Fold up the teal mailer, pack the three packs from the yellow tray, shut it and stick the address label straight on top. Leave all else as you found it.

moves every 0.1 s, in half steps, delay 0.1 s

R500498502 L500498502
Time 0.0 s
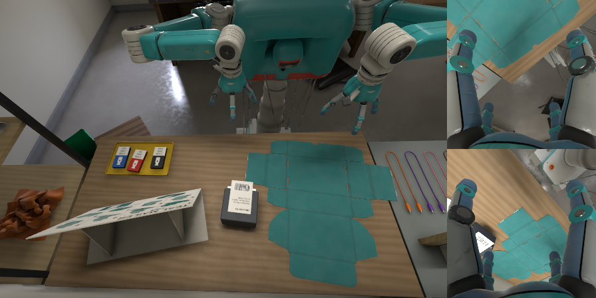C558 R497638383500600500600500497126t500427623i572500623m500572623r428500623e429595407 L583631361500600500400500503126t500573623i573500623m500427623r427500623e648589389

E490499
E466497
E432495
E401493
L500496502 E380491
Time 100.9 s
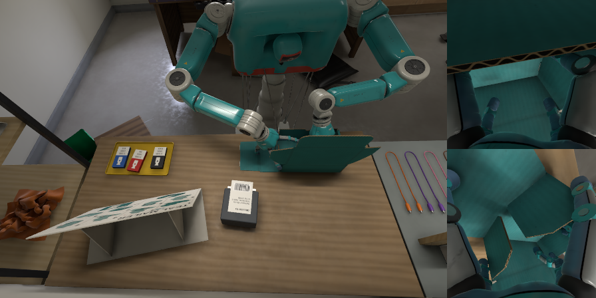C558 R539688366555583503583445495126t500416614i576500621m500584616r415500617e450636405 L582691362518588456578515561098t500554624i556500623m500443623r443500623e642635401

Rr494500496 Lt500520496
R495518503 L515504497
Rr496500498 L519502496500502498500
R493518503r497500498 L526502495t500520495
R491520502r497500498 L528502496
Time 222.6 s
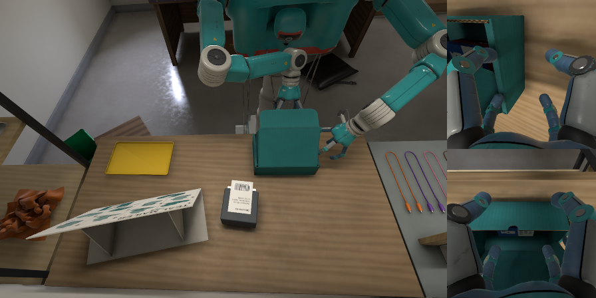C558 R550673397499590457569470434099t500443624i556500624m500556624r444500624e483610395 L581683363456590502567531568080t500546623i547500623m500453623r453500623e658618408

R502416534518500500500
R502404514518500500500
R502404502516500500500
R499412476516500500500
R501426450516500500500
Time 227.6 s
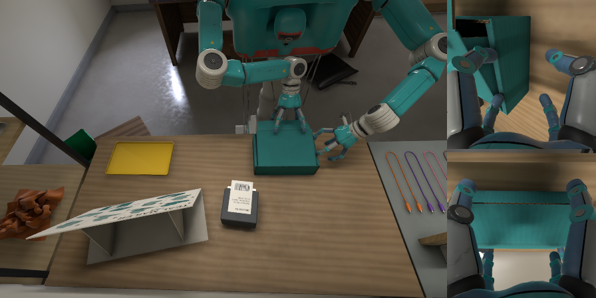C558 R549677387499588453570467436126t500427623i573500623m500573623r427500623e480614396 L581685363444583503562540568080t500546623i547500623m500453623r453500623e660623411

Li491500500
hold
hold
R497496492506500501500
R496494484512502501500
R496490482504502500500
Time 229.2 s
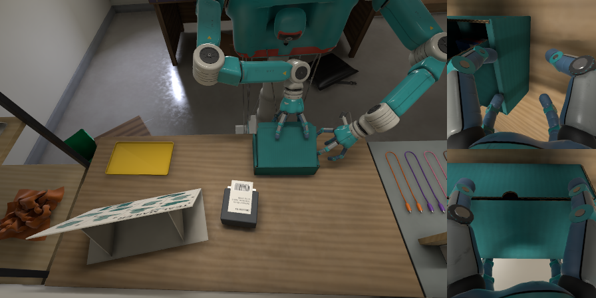C558 R549671376499588453570467436126t500426623i574500623m500573623r427500623e479609395 L581685363444583502562540568080t500546623i547500623m500453623r453500623e660622411

Rt500503501 Lm500503500
R499500494i497500502
R502500484t500503502
R503502472502498500500i496500502
R502504464508498499500
R502508460514500498500
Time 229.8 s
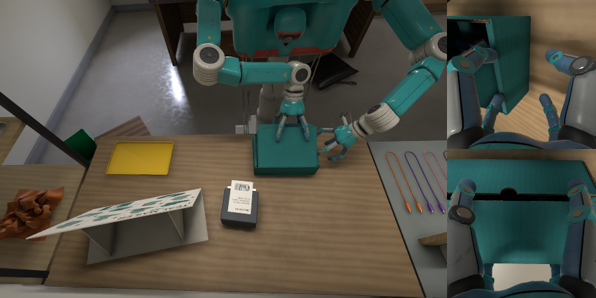C558 R549671373499589454570468436126t500426623i573500623m500573623r427500623e479609395 L581685363444583502562540568080t500546623i547500623m500453623r453500623e660623411

R500508462512500499500
R500506466508500499500t500504501i498500500
R501504470506500499500
R502502478506500499500 Li491500501
R500500486
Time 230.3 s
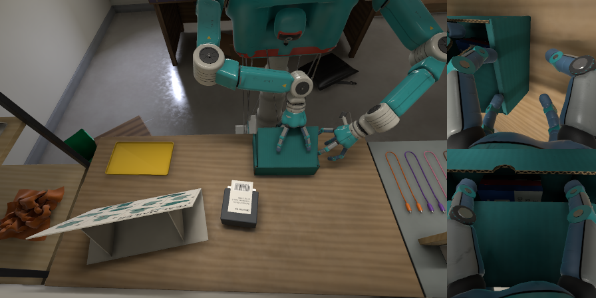C558 R549673365499593463570474434126t500428623i571500624m500573623r427500623e479609395 L581685363444583503562540568080t500546623i547500623m500453623r453500623e660623411

Ri501500500
hold
Ri501500500
R502498498502502500500t500501500m500495500r504500500
R500492502512502501500t500500499m500487500r512500500
R501486506520500500500m500488500
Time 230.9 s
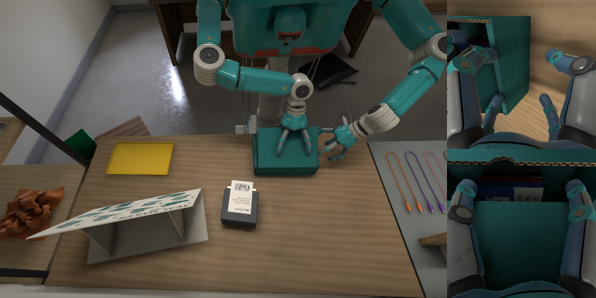C558 R549674363499594465570475433126t500428623i572500623m500572623r428500624e479609395 L581685363444583503562540568080t500546623i547500623m500453623r453500623e660622411

R498486502520500500500t500501500m500498500 Lm500504500
R498492500516502500500t500514504i481500505m500485504r512500504
R500494502512500501500t500527505i461500505m500465503r531500504
R500496504510500499500t500536504i447500501m501449498r548500500
R498498504512500499500t500527501i459500498m500449495r549500496
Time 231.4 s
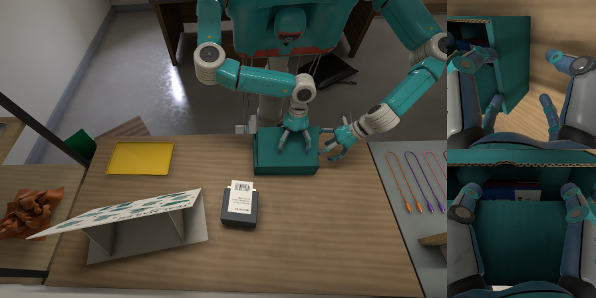C558 R549671364499598479569485430113t500438626i561500627m500564624r437500625e480608395 L581685363444583503562540568080t500546623i547500623m500453623r453500623e660622411

R498498504514500500500t500518496i473500493m500459490r537500491 Li491500500
R499506508516500500500t500504498i488500496m500478495r521500495
R499512512516500500500t500493499i502500499m500490498r508500498
Rt500484501i515500501m500499500r498500500 Lm500502500
Rt500481500i522500500m500508500r489500500
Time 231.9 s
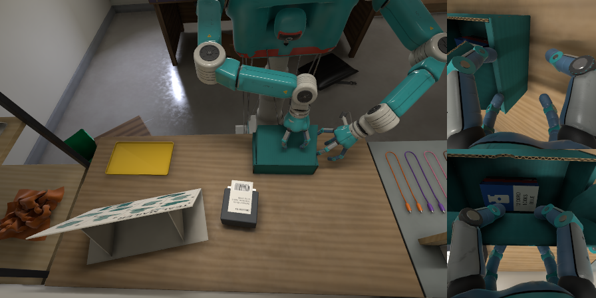C558 R549669363500599483569488429066t500462625i532500626m500542625r460500626e481607395 L581685363444583503562539568079t500546623i547500623m500454623r453500623e660623411

Rt500484499i520500499m500510500r486500499 Li491500500
Ri513500499m500511500r487500499
Rt500509498i494500497m500495498r505500497 Lm500501500
Rt500511498i492499497m500494498r507500498
Rt500509499i493499498
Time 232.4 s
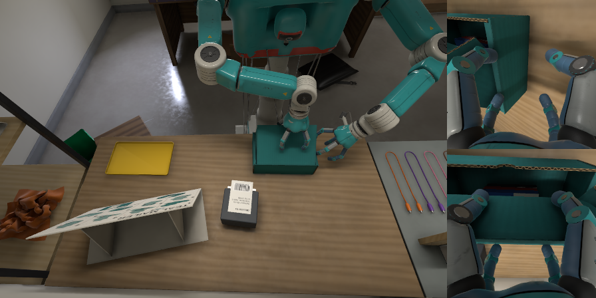C558 R549671365500599488569491428097t500443625i555500626m500553625r448500625e481608395 L581685363444583503562539568079t500546623i546500623m500454623r453500623e660623411

Rt500503499i499500499r502500499 Li492500500
Rt500501500r501501500
R498500504502502500500t500501500m500497500 Lm500501501
R499502508502504500500t500501500m500500501r500500501
R499508510498504500500t500499500i501500500m500502500r499500500 Lm500500501
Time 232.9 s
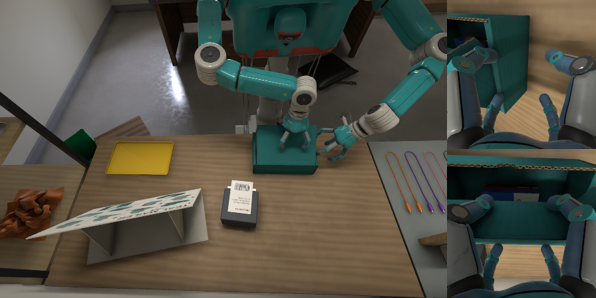C558 R549671365500599488569491428089t500448623i549500623m500551623r451500623e481608395 L581685363444583503562539568079t500546623i546500623m500454623r453500623e660623411

R499516512490502501500t500497500i502500500m500503500r498500500 Li493500500
R497520512482502502500t500496500i504500500m500504500r498500500e494502501
R498522514478502502500t500493500i508500500m500507500r492500500 L500512504500500496500
R499514512t500492500i509500500m500507500r492500500 Li494500501
R499504508506500499500t500493500i508500500r492500500
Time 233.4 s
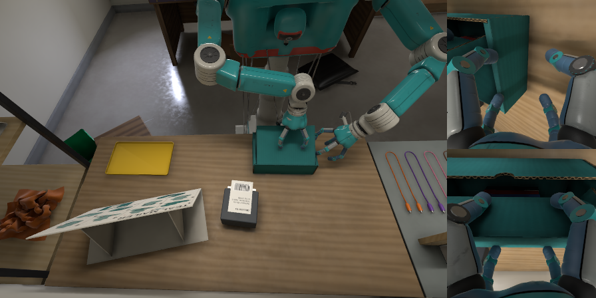C558 R549674367498597476567483428099t500444623i555500623m500556623r446500623e480609395 L581685363444583502562540568079t500546623i545500623m500454623r453500623e660623411

R499498506518500498500t500495499i505500499m500503500 Li495500501
R501498506524500497500
R501502508524500499500i500500499m500499500
R501506510524500499500t500505500i499500500m500498501
R501508510522500500500t500510501i492500502m500490502r508500501 Li496500501m500499500
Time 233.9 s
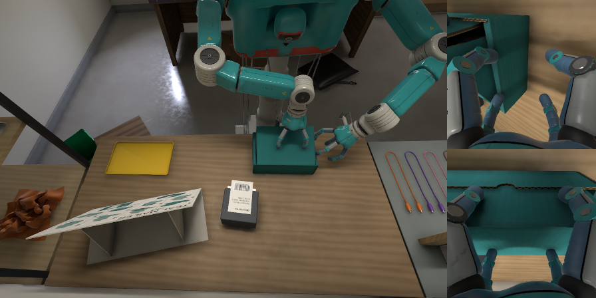C558 R549675370499599489567492426114t500436622i563500623m500564623r437500623e480610395 L581685363444583502562540568079t500546623i546500623m500454623r453500623e660623411

R501510508518500498500t500516501i483500502m500480502r518500502
R499512506514500498500t500520501i473500501m500470501r528500501
R498514504t500519500i475500500m500470500r529500500
R498520504508498501500t500515500i481500500m500476501r525500501
R498518498t500506499i490500499m500490499r511500499 Li497500501
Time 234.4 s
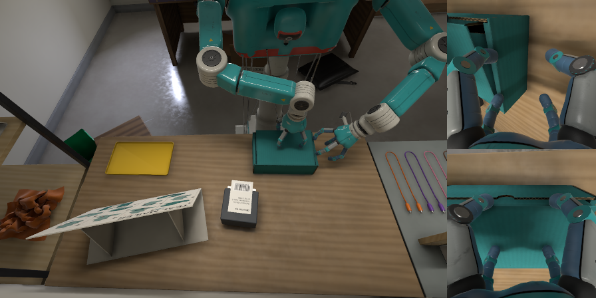C558 R549677372500600502567501426079t500454624i547500625m500546624r452500624e482612396 L581685363444583502562540568080t500546623i546500623m500453623r453500623e660623411

R498512498t500488499i511500498m500516499r486500499
Rt500481500i522500499m500528498r473500498
Rt500483500i520500499m500532497r469500497
Rm500528496r472500496
Rm500520496r481500496
